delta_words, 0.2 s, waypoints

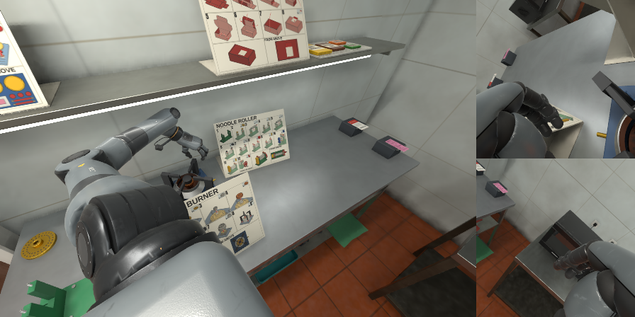R 567 182 -84, 0 100 0, 81 0 58, 96, tips 17 -13 122, 29 106 123, 6 107 125, -18 107 121. L -198 581 640, 2 97 23, -100 1 7, 42, tips 17 -17 123, 26 -76 124, 6 -76 125, -13 -41 67. Base. Head 54 43. Camera 768, 0 68 73, 100 0 0

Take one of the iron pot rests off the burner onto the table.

R right 0t500500500 L left 27 down 1 away 6 tipaway 2 cw 3 tipleft 1 close 1t500500500i500500500m500500500r500500500 B500500500
